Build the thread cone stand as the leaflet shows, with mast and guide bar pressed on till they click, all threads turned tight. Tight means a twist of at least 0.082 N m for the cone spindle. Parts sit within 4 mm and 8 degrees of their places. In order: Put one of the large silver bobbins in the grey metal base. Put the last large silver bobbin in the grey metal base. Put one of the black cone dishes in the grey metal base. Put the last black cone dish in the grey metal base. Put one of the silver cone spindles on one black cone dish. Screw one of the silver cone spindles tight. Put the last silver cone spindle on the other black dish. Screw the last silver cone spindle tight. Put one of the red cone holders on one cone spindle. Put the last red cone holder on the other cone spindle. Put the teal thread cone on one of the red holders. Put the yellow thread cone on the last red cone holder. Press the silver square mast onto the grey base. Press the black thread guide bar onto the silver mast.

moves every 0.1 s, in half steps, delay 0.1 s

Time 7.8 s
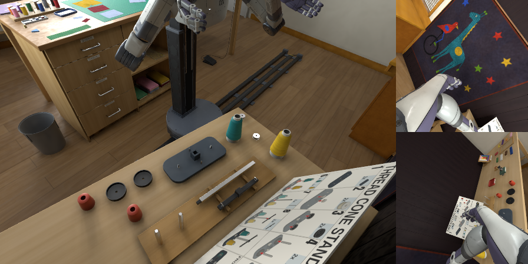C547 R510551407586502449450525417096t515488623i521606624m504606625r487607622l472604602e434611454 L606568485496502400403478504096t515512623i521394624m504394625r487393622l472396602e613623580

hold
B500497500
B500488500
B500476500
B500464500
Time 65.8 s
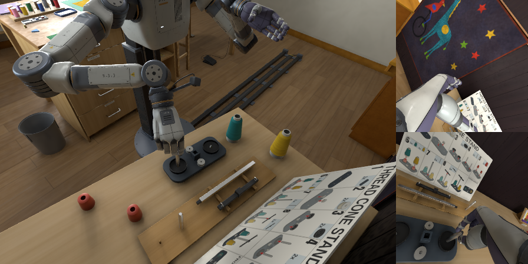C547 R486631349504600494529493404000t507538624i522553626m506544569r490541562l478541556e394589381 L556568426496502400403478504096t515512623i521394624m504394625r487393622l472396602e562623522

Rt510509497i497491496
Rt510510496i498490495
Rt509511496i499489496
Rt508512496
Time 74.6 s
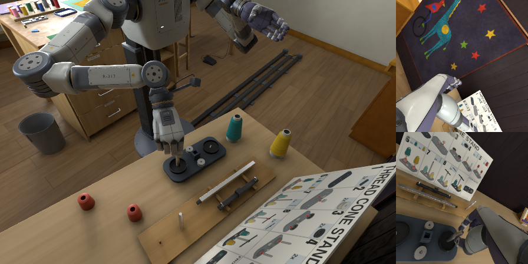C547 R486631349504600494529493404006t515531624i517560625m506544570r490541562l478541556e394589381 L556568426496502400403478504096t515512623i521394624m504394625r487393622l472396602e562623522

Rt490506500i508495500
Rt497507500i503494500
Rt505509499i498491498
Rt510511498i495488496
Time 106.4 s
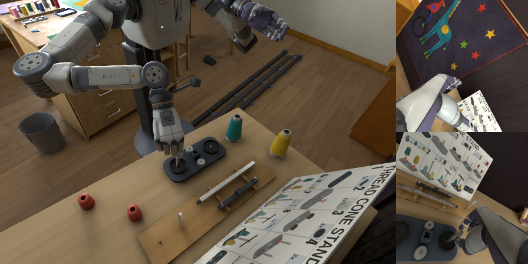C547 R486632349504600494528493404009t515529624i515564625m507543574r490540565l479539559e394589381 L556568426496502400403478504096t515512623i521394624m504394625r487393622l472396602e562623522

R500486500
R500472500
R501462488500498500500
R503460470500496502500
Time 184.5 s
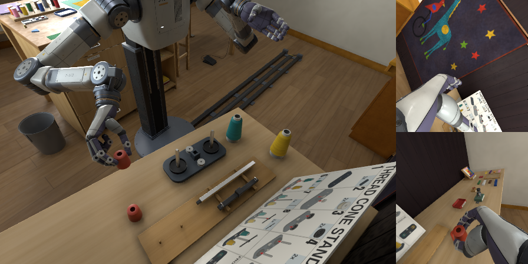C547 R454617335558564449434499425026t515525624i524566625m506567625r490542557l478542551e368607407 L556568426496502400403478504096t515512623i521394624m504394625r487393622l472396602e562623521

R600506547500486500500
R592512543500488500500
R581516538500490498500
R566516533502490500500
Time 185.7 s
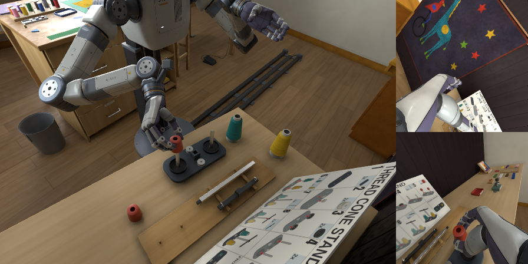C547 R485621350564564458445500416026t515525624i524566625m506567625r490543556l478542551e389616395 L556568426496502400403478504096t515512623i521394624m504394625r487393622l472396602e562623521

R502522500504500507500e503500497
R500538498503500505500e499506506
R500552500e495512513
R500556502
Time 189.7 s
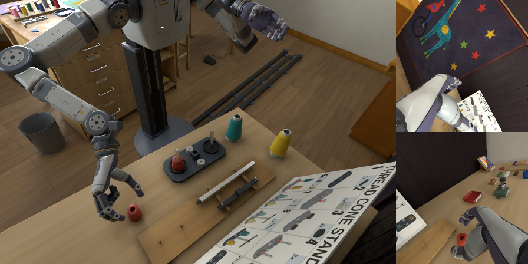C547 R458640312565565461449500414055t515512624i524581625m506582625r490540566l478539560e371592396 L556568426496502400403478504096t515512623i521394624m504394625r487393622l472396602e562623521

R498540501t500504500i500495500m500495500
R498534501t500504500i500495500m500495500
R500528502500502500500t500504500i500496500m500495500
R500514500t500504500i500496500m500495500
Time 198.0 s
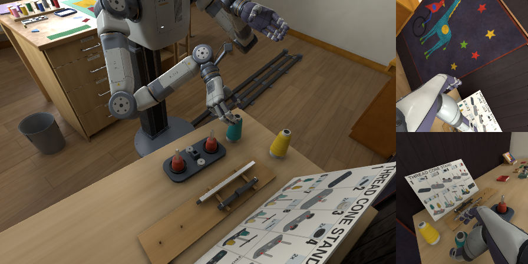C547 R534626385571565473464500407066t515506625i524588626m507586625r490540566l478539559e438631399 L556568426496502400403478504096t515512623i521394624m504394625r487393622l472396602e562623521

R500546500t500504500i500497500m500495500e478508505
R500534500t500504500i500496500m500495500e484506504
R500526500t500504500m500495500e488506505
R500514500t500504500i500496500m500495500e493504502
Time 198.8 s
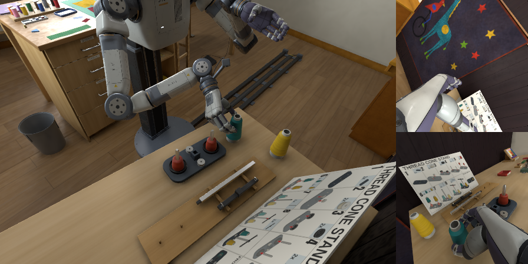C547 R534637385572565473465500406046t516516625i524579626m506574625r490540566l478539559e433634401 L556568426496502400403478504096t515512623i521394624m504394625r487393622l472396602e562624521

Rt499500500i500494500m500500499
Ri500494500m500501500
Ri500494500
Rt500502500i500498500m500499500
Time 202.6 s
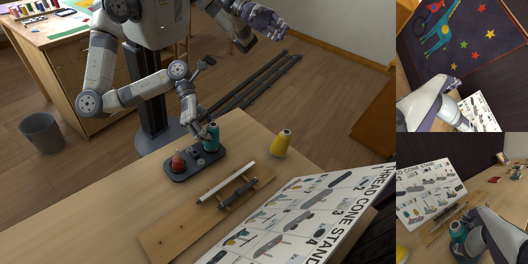C547 R512632370569566471461500408037t515518624i524570626m506571625r490542556l478542551e412629397 L556568426496502400403478504096t515512623i521394624m504394625r487393622l472396602e562623521

Rt501506499i500497499m500497499
R500496500t500499500i500501500m500501500r500499500
Rt500497500i500503500m500503500r500499500
Rt500496500i500505500m500505500
R500496500t500484500i500518500m500517500r500499504l500498503
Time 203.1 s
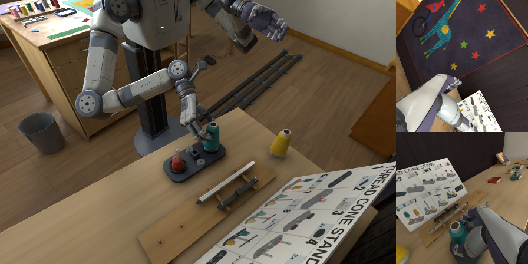C547 R512632370569566471461500408042t515515624i524572626m507574625r490542556l478542551e412629397 L556568426496502400403478504096t515512623i521394624m504394625r487393622l472396602e562624521

R500482500t500487500i500518500m500517500l500499503e502490490
R502466499t500492500m500511500r500499507l501498505e512486484
R519446498500496500500l501499503
R542434498500494500500r500500504l500500502
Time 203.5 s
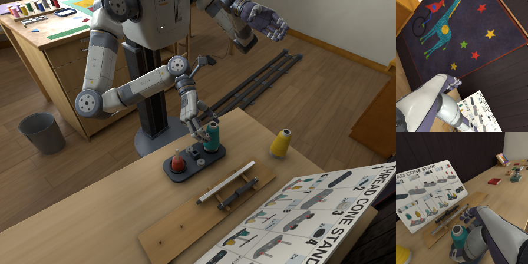C547 R513627370569566471461500408073t514502625i524591626m507590626r490540562l478540555e413627395 L556568426496502400403478504096t515512623i521394624m504394625r487393622l472396602e562623521

R569430496500492500500r500500502l500500502
R590434495500490498500r500500502
R604450495499488498500l500500502e599478489
R612466497499486498500e596476495
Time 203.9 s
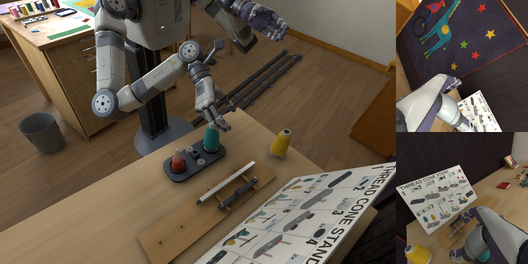C547 R527614369571565475467501406073t514502625i524591626m507590626r490540565l478540558e429625392 L556568426496502400403478504096t515512623i521394624m504394625r487393622l472396602e562623521

R616482496498486500500e592478502
R616496496498486500500l501499501e586482511
R614512495499488498500e578486517
R606526495500490498500e567490521
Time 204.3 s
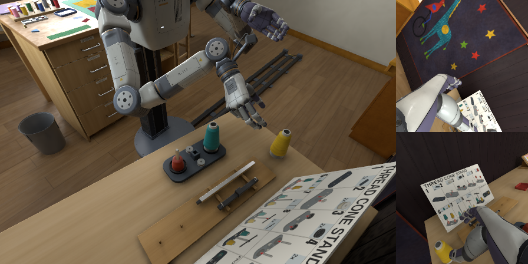C547 R551610368574565482476500403073t515502625i524591626m507590626r490540566l479539559e447620392 L556568426496502400403478504096t515512623i521394624m504394625r487393622l472396602e562623521

R587538497500492498500e552496521
R569542496499494498500
R548540497
R529528499
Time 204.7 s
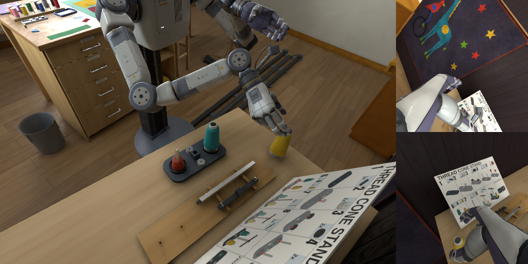C547 R568618368575564485481500402073t515502625i524591626m507590626r490540566l479539559e459619396 L556568426496502400403478504096t515512623i521394624m504394625r487393622l472396602e562624521

R515516499500498500500
hold
R500502500500500500500
hold
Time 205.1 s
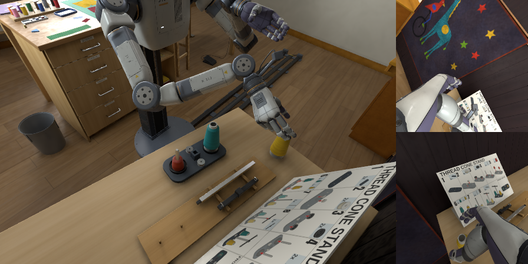C547 R571620367575564486482500402073t515502625i524591626m507590626r490540566l479539559e461619398 L556568426496502400403478504096t515512623i521394624m504394625r487393622l472396602e562623521

hold
R500516500t500504500i499495500m500495500
R500532500
R498548500t500504500i500496500m500495500
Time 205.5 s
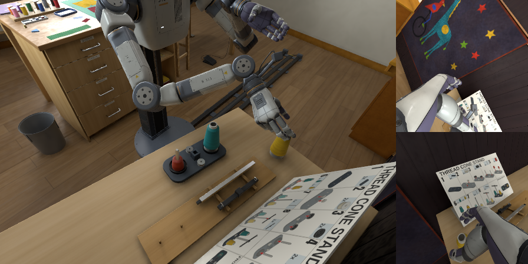C547 R571622368575564486481500402069t515504625i524588626m507588626r490540566l479539559e461620398 L556568426496502400403478504096t515512623i521394624m504394625r487393622l472396602e562623521

R500552498t500504500i500496500m500495500e488516507
R500552498i500496500m500495500e490514506
R500544498500502500500t500504500i500495500m500495500e492512506
R500536500t500504500i500495500m500494500
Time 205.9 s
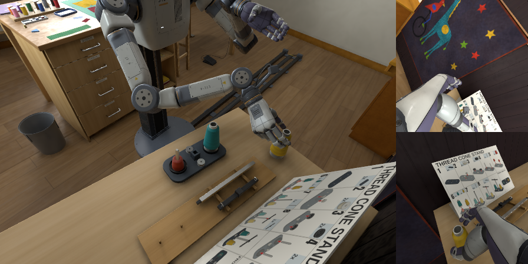C547 R571632367575564486481500402059t515509625i524583626m507582626r490540566l479539559e459623400 L556568426496502400403478504096t515512623i521394624m504394625r487393622l472396602e562624521

R500528502t500504500i500495500m500494500
R500516502t500504500i500495500m500494500
Rt500504500i500495500m500494500
R500500500t500504500i500495500m500499500
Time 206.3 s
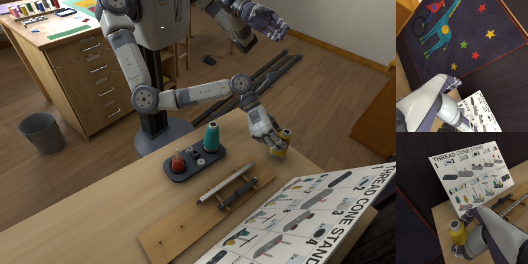C547 R571637367575564485481500402047t515514625i524577626m507574626r490540566l479539559e458625401 L556568426496502400403478504096t515512623i521394624m504394625r487393622l472396602e562624521

Rt500505500i500495500
Rt500501500i500495500
Rt500499500i500494500
Rt501504499i500498499m500497499
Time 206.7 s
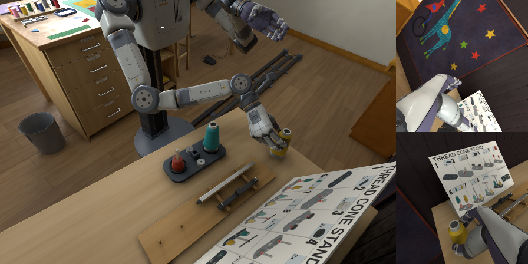C547 R571637367575564485481500402042t515516625i524571626m507574626r490540566l479539559e458625401 L556568426496502400403478504096t515512623i521394624m504394625r487393622l472396602e562624521

Rt501514498i499496499m499493498r500500498l500500498
Rt502522496i499493498m499491497r500500497
Rt502521496i499491498m500491497r500500497l501500497
Rt502521495i499489497m500490497r500500497
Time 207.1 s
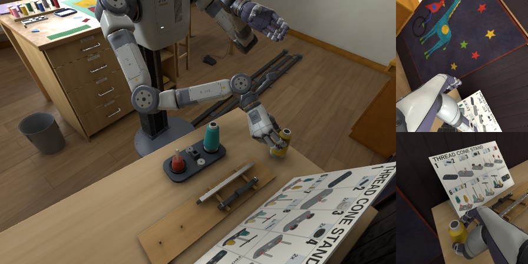C547 R571637367575564485481500402038t515519624i523571625m506572625r490540564l479539558e458625401 L556568426496502400403478504096t515512623i521394624m504394625r487393622l472396602e562624521

R500490500t501514497i499492498m500493498r500500497l501501498
R500470500r500500497l500500498
R488448497r500500497l500500498
R467432492l500500498e481482475
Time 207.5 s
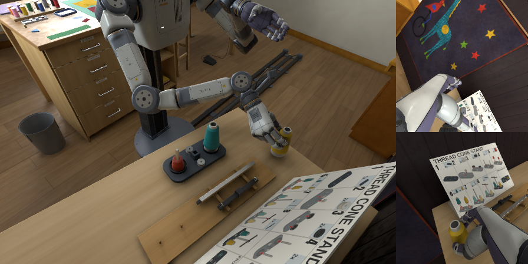C547 R571633367575564485481500402038t515518624i523570625m506572625r490540560l479539555e459625401 L556568426496502400403478504096t515512623i521394624m504394625r487393622l472396602e562624521

R444426486t501517497i499491498m500492498r500501497l500501498e463482466
R428422484t502519496m500491497l500501498e453484464
R418426482502502500500t502521496i499490498m500490498e447486464
R412430480r499501499l500501499e441484465
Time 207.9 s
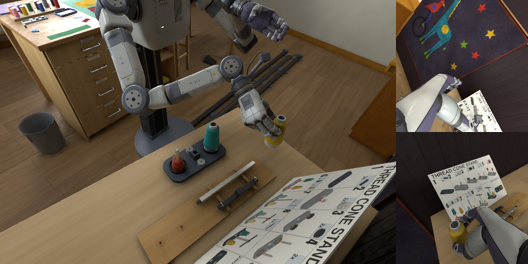C547 R559619365575564485480500402037t514519624i523570625m507572625r491541557l479540552e453621395 L556568426496502400403478504096t515512623i521394624m504394625r487393622l472396602e562623521

R408440479m499490497e432484467
R400450478i499489498r499501499l500501499e421488470
R397466477500502500500e411490476
R395478476e401490482
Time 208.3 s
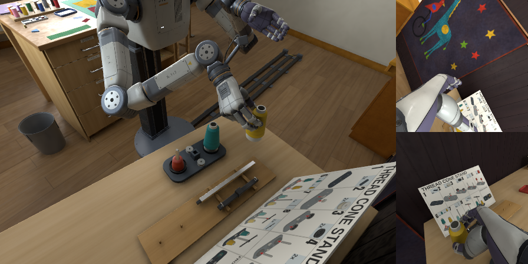C547 R540607361575564485480500402037t514519624i524570626m506571625r490542556l478542551e439619389 L556568426496502400403478504096t515512623i521394624m504394625r487393622l472396602e562624521

R392490478500502500500r500502500e392488488
R388496477e382484494
R386500476500502500500e374476500
R391502475e373464506
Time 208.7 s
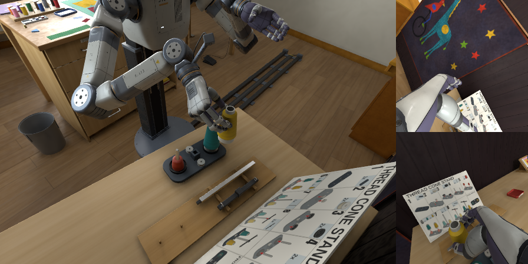C547 R518605356575564483478500402037t514519624i524570626m506571625r490543556l478542551e418616386 L556568426496502400403478504096t515512623i521394624m504394625r487393622l472396602e562624521

R391508475500502500500
R389512475
R400518480
R419526484e393414525
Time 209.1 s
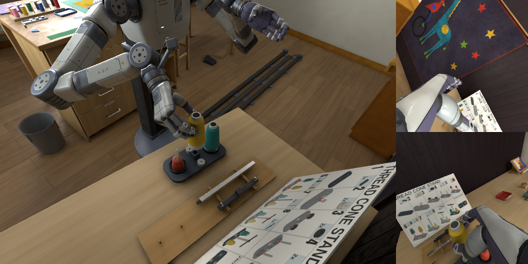C547 R496607351575564483477500403037t514519624i524570626m506571625r490543556l478542551e391607389 L556568426496502400403478504096t515512623i521394624m504394625r487393622l472396602e562623521

R441534490e423440526
R465546493e456484526
R483554496e484518523
R494548499e496526516
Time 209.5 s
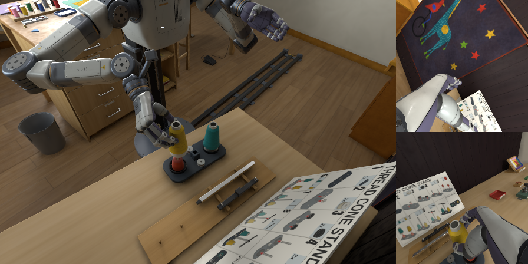C547 R485616349575564483477500403037t514519624i524570626m506571625r490543556l478542551e374597395 L556568426496502400403478504096t515512623i521394624m504394625r487393622l472396602e562623521

R498536500e500522510
R500520500e501512504
hold
hold
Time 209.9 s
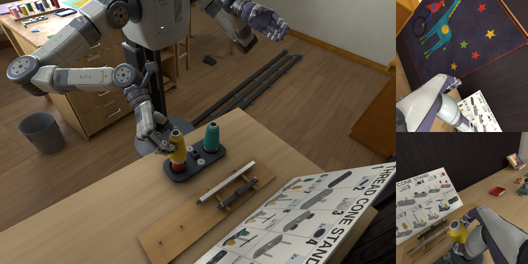C547 R485621349575564483477500403037t514519624i524570626m506571625r490543556l478542551e373600397 L556568426496502400403478504096t515512623i521394624m504394625r487393622l472396602e562624521

hold
R498508501500500502500
R498518501
R500532502
R500538502
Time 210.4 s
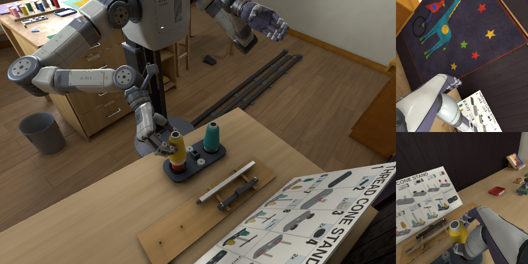C547 R485623349574565483477500403037t514519624i524570626m506571625r490543556l478542551e373601397 L556568426496502400403478504096t515512623i521394624m504394625r487393622l472396602e562624521

R500538502
R498532500e502514509
R500526500e502512507
R500518500e501508504
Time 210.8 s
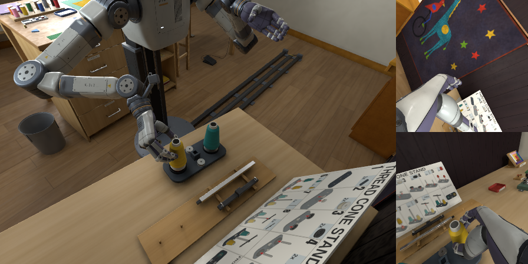C547 R485631349574565483477500403037t514519624i524570626m506571625r490543556l478542551e374605400 L556568426496502400403478504096t515512623i521394624m504394625r487393622l472396602e562624521

Re501506502
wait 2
Rt501516497i499492498m500493498
R500498500t500505499i500497499m500498499
Rt500499500i500501500m500501500
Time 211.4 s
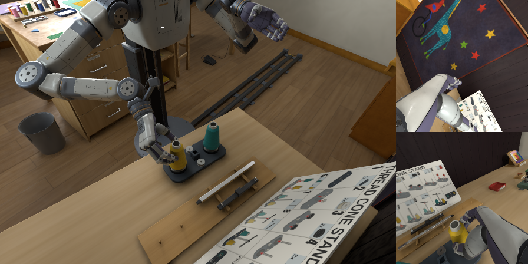C547 R485632349574565483477500403037t514518624i524570626m506571625r490543556l478542551e374607400 L556568426496502400403478504096t515512623i521394624m504394625r487393622l472396602e562624521

R500496500t500497500i500503500m500503500
Rt500496500i500505500m500505500
R500496500t501491500i500513500m500510500r500498503l500498504
R500490500t501495500i500510500r500499503l500499503
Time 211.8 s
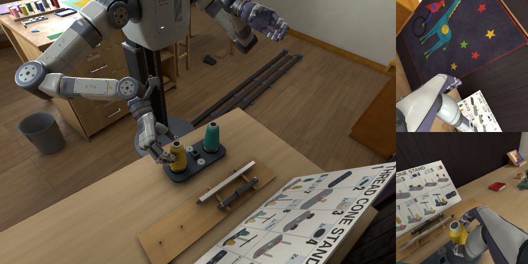C547 R485632349574565483477500403044t514515624i524573626m506575625r490543556l478542551e374606400 L556568426496502400403478504096t515512623i521394624m504394625r487393622l472396602e562624521

R500480500r500498506l501498506
R500470500i500501500r500499504l501499504
R502464499r500500503l500500503
R504470499498498501500r500500502l500500502e501476486
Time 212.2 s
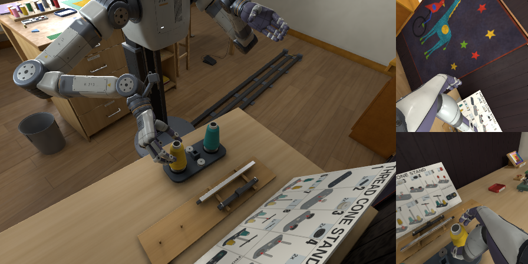C547 R485628349574565483477500403058t515510624i524583626m506583625r490541562l479539557e374605399 L556568426496502400403478504096t515512623i521394624m504394625r487393622l472396602e562624521

R505480497t500501500r500500502e501478488
R502492499500498502500e499488494
Rr500500502l501500501
Rr500499501
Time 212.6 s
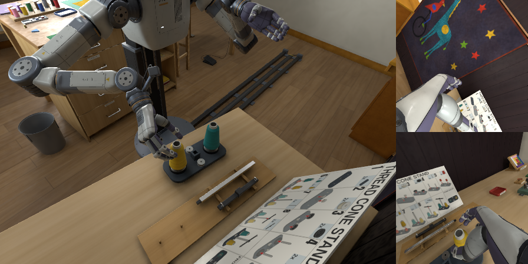C547 R485624349574565483478499402057t515511624i524583626m506583625r490541564l478539559e374601397 L556568426496502400403478504096t515512623i521394624m504394625r487393622l472396602e562623521

Rr500499501
hold
Rt500499500i500501500m500499500
Rt500495501i498506501m500490497
Rt500486501i495515500m499470480
Rt500481499i494519498m500465462
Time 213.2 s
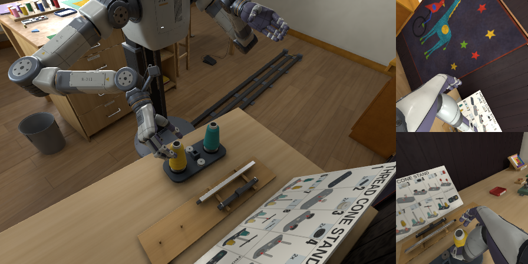C547 R485624349574565483478499402059t515507625i523588626m506576623r490540566l479539559e374601397 L556568426496502400403478504096t515512623i521394624m504394625r487393622l472396602e562624521

Rt500484498i493515497m501475459
Ri496507498
Rt500496499
Rm500500494
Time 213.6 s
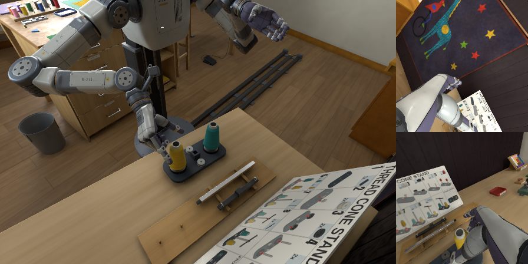C547 R485624349574565483478499402071t515489623i515605624m506543579r490540566l479539559e374601397 L556568426496502400403478504096t515512623i521394624m504394625r487393622l472396602e562624521

hold
R502498499500498500500t500506501i499488501
R508496494500492502500t500511501i499483501
R517492488499486504500t500514501i500485501
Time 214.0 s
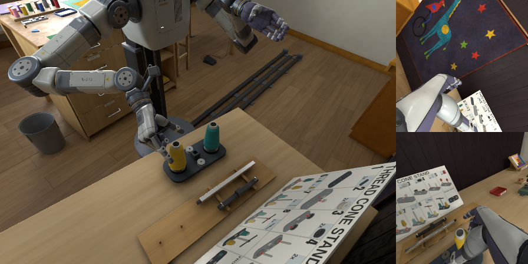C547 R486624349574565484479499402064t515492624i515597625m506544574r490540566l479539559e374601397 L556568426496502400403478504096t515512623i521394624m504394625r487393622l472396602e562624521

R528488480496476507500t500513500i500487500
R537486474496470509500t500512500i500487500
R540486471496466509500t500513500i500488500
R543488469496464509500t500512500i500495500
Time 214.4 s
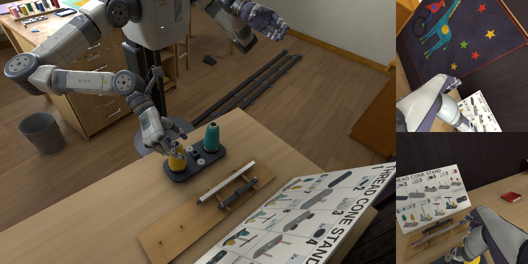C547 R492622345572569495497496400038t515508624i515579625m506544574r490540566l479539559e376596393 L556568426496502400403478504096t515512623i521394624m504394625r487393622l472396602e562624521

R543490467495464511500t500501500
R547492466495464511500t501503499i501493499m500500499r500500499
R549496469495464511500t500503500i500498500m500500501r500500501
R549502469495464511500m500500501
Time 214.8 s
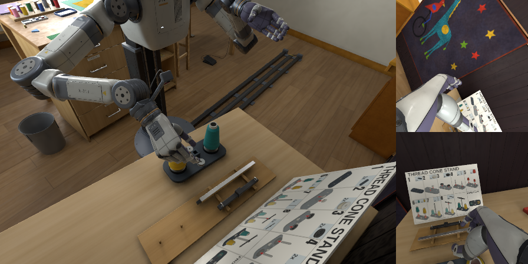C547 R500620339566574510522494403027t515516624i515572625m506544574r490540565l479539559e384596388 L556568426496502400403478504096t515512623i521394624m504394625r487393622l472396602e562624521

R551512467495464511500t500502500i500499500r500500501
R551526467496466509500t500509499i501490499m500500498r500500498l500500499
R548548473496470507500t500501500i500499500m500500499r500500499l500500501
R539564477496476507500t500500501i500503500
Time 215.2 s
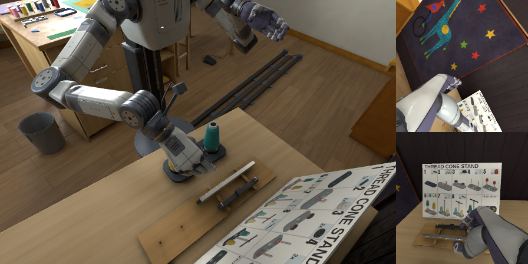C547 R510623333557579523545494411018t515522624i516568625m506543573r490540565l479539559e398601383 L556568426496502400403478504096t515512623i521394624m504394625r487393622l472396602e562623521

R530568480497482505500t500498501m500500501r500500501l500500501
R522560485497488503500
R517546490498492501500
R512532493498496501500
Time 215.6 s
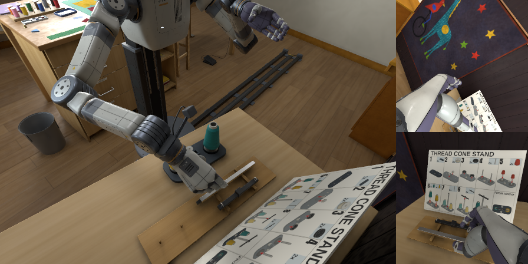C547 R516636330551581529556494417023t515520625i515573625m506543574r490540566l478539560e408607382 L556568426496502400403478504096t515512623i521394624m504394625r487393622l472396602e562623521

hold
hold
R500500500
hold
Rt500503499
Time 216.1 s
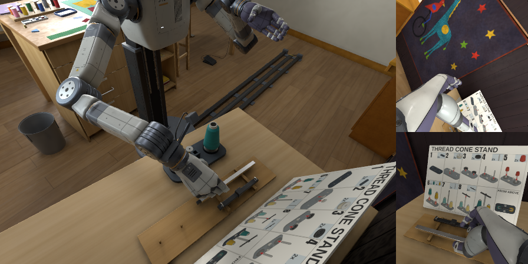C547 R517639329550582529557494418023t515520625i515573625m506543574r490540566l478539560e411609383 L556568426496502400403478504096t515512623i521394624m504394625r487393622l472396602e562624521

R500512500t500507499i500497500
R498532500t500506500
R498544500i500497500
R498542500i500497500
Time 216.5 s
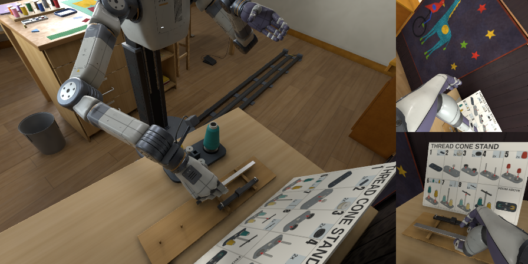C547 R517643329550582529557494418016t515526624i516571625m506543574r490540566l478539560e411610383 L556568426496502400403478504096t515512623i521394624m504394625r487393622l472396602e562624521

R500526500
R500512500i500497501
Rt500504499i500498500r500500499l500500499
Rt501511497i501491498m500500498r500500498l501500498
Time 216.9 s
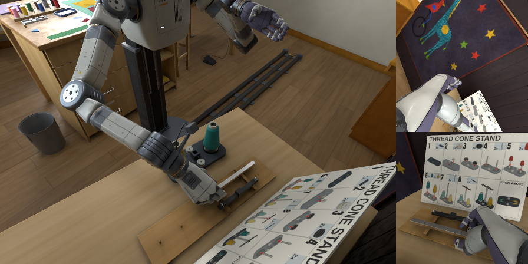C547 R517648329550582529557494418013t515527625i516568626m506543574r490540566l478539560e412612384 L556568426496502400403478504096t515512623i521394624m504394625r487393622l472396602e562624521

Rt500499500i499499500m499500500r500500501l501500500
Rt499501501i499498501m500500501r500500501
Ri499499501l500500501
Rt500503500i500495500
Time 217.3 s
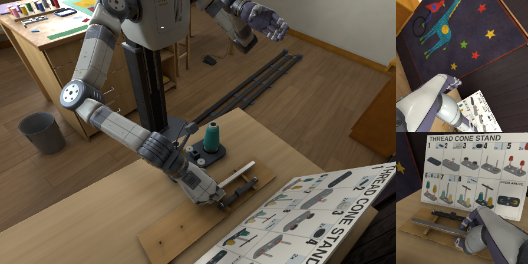C547 R517648329550582529557494418008t515531624i515564626m506543574r490540566l479539560e412612384 L556568426496502400403478504096t515512623i521394624m504394625r487393622l472396602e562624521

Rt500505500i501494500
Rt500505500i501494500
Rt500504500i501494500
Rt501506498i501492498m500500499l500500499
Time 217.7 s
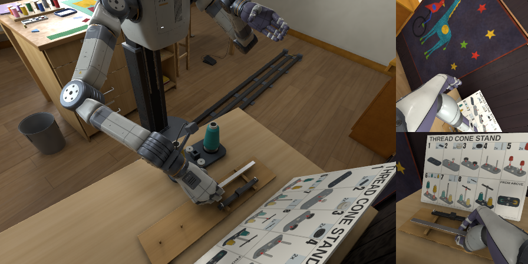C547 R517648329550582529557494418001t515535625i516559626m506543575r490540566l479539560e412612384 L556568426496502400403478504096t515512623i521394624m504394625r487393622l472396602e562624521

Rt502517493i503482492m500500497r500500497l500500498
Rt503528487i505472486l501500497
Rt504531486i506472485m500500497r500500497
Ri506471485m500500497r500500497l501501497
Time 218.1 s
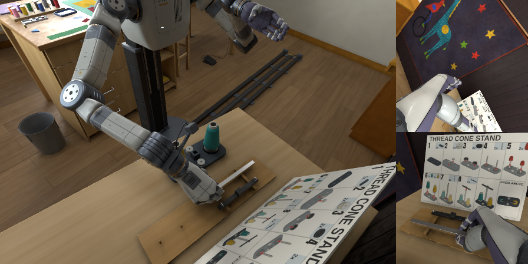C547 R517648329550582529557494418000t515536624i516556625m506544572r490540563l479539557e412612384 L556568426496502400403478504096t515512623i521394624m504394625r487393622l472396602e562624521

Rm500500497r500500497
Rm500500497r500500497l500500498
Rt504530486m500500497r500500497l500500498
hold
Rm500500497r500501498l500501498
R500488500
